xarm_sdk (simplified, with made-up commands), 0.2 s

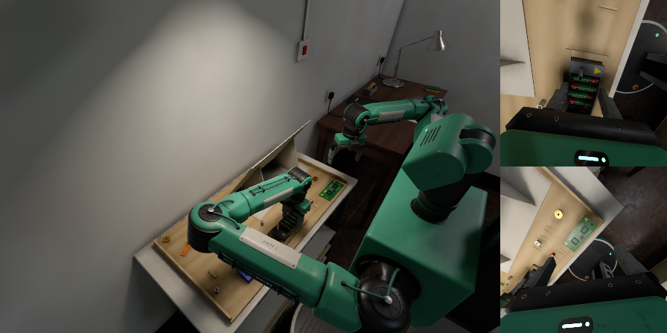R 355 -330 196, 1 0 -100, -69 -73 -1, 110. L 409 -30 64, 1 0 -100, -100 7 -1, 57. Camera 137 567 882, 47 -59 -65, -79 -62 -1
right.set_servo_cartesian([354.9, -329.9, 195.8, -179.6, -0.2, -43.3])
right.set_gripper_position(850)
left.set_servo_cartesian([408.7, -29.9, 64.0, -179.7, 0.2, -93.9])
left.set_gripper_position(443)

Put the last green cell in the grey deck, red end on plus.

right.set_servo_cartesian([355.1, -329.8, 195.8, -179.6, -0.2, -43.2])
left.set_servo_cartesian([410.8, -27.8, 85.2, -179.8, 0.2, -101.4])
left.set_gripper_position(489)
